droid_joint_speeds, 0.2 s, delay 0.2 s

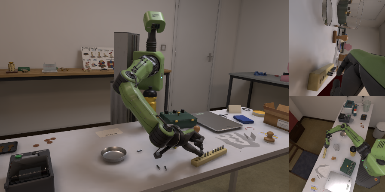R joints -32 85 63 72 -1, 424 -534 791, 85 13 -51, -7 99 13, 4, tips 18 33 106, 18 61 108, 6 44 72, -10 40 66. Torso joints 527. Base. Camera 403 -1352 1196, -27 93 -24, 96 28 4

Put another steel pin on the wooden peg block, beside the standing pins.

[-0.11, 0.07, -0.31, 0.00, 0.94, 0.96, 0.000, 0.000, 0.000, 0.000, 0.000, 0.000, 0.000, 0.000, 0.000, 0.000, 0.000, 0.000, 0.000, 0.000, 0.000, 0.00]
